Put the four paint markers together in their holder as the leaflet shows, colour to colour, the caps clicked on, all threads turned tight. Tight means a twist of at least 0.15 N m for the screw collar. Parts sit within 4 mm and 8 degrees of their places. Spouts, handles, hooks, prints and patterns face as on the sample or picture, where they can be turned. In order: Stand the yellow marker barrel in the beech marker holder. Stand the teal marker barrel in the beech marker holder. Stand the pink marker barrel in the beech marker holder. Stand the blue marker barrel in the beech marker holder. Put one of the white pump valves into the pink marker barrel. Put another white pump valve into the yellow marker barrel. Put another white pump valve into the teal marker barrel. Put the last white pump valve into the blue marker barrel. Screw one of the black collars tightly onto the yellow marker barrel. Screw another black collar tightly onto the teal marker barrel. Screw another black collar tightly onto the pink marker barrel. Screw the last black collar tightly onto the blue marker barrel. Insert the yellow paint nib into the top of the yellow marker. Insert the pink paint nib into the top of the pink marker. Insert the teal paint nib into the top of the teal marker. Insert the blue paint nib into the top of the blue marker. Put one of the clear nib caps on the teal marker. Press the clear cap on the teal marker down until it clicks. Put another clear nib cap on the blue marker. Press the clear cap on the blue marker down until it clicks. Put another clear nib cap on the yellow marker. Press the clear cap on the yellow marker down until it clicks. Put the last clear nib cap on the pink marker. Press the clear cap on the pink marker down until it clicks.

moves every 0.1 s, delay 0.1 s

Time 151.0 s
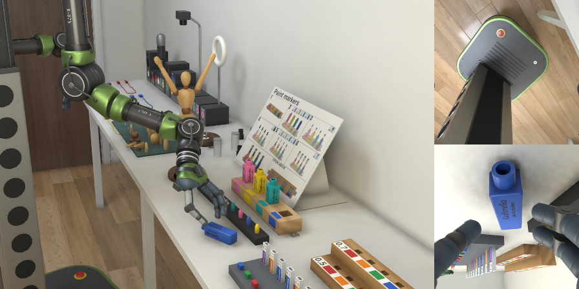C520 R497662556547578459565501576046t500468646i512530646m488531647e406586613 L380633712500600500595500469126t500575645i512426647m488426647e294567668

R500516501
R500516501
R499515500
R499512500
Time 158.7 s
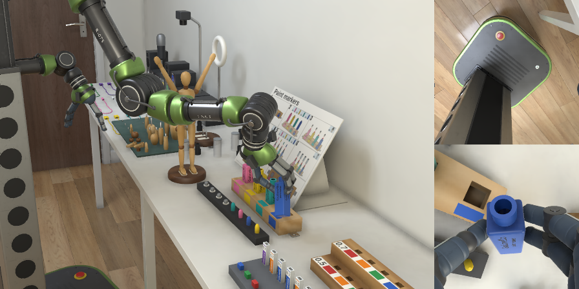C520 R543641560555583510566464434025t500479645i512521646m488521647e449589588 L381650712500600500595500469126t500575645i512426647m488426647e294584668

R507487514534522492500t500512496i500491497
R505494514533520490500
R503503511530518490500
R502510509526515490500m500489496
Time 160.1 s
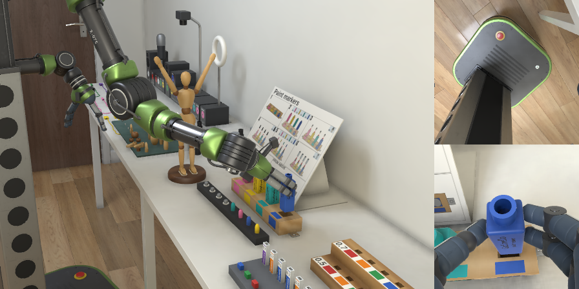C520 R546644566573562528536499407026t500478645i512521646m488521646e444590585 L381650712500600500595500469126t500575645i512426647m488426647e294584668

R497502502
R496503502501499499500
R497504502
R498505501
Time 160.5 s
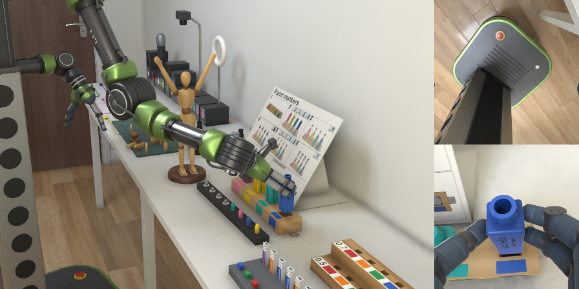C520 R545645567573562528537499407026t500478645i512521646m488521646e444591585 L381650712500600500595500469126t500575645i512426647m488426647e294584668

R499507501
R499510501
R499513501
R499516500
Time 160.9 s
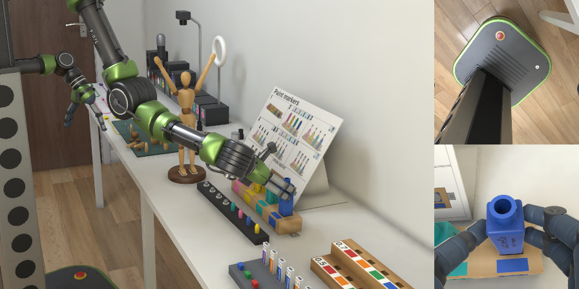C520 R545649567573561529537499407026t500478645i512521646m488521646e445590584 L381650712500600500595500469126t500575645i512426647m488426647e294584668

R499517500
R499516500
R499514501
R499510501
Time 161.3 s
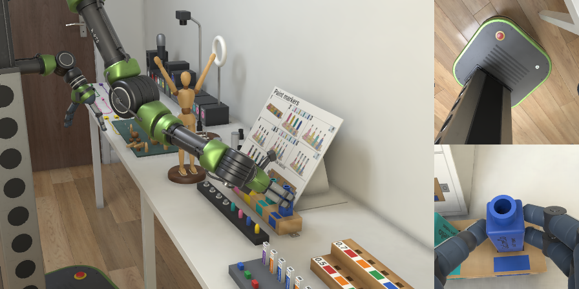C520 R545654567573561529537499407026t500478645i512521646m488521646e446589583 L381650712500600500595500469126t500575645i512426647m488426647e294584668

R499507501
hold
hold
hold
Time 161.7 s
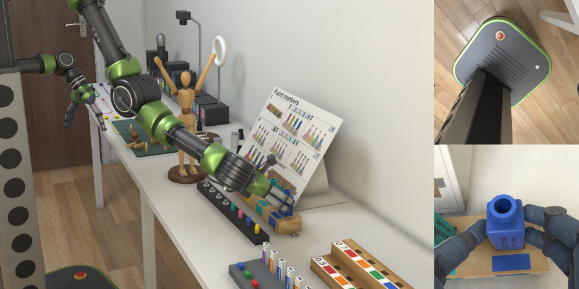C520 R545656567573561529537499407026t500478645i512521646m488521646e448588582 L381650712500600500595500469126t500575645i512426647m488426647e294584668

Rt500509497m500492498
Rt500510497i500492498m500491498
Rt500508497i500494498m500493498
Rt500503499i500498499m500497499
Rt500499500i500501500m500501500
Rt500497500i500502500m500502500
Rt500496500i500503500m500503500
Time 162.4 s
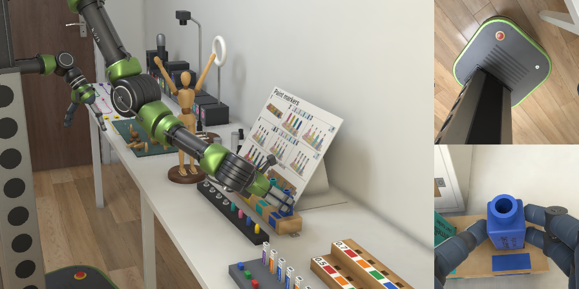C520 R545656567573561529537499407027t500478645i512522646m488522647e448588582 L381650712500600500595500469126t500575645i512426647m488426647e294584668

Rt500496500i500504500m500504500
Rt500494500i500506500m500506499
Rm500505500
Rt500496500
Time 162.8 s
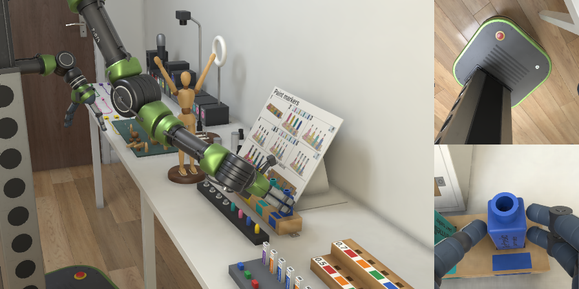C520 R545656567573562529537499407037t500473645i512527646m488526647e448588582 L381650712500600500595500469126t500575645i512426647m488426647e294584668

hold
R499499500
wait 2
R499491500
R499482500
